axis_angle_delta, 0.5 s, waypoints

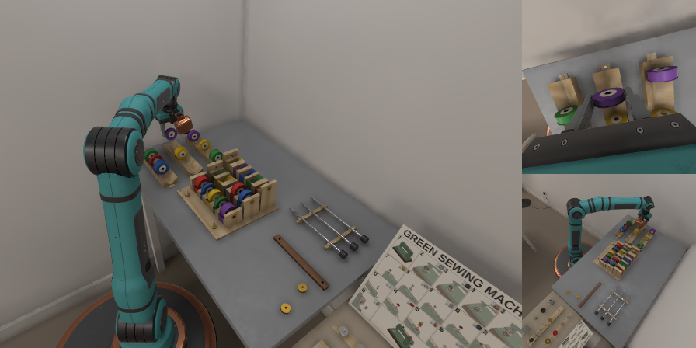R 210 676 100, -6 13 -99, 92 39 0, 55. Camera 246 -585 811, 24 76 -61, 96 -26 6

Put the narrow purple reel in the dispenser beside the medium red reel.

position: 5.9 -10.7 4.7; gripper: 4.5
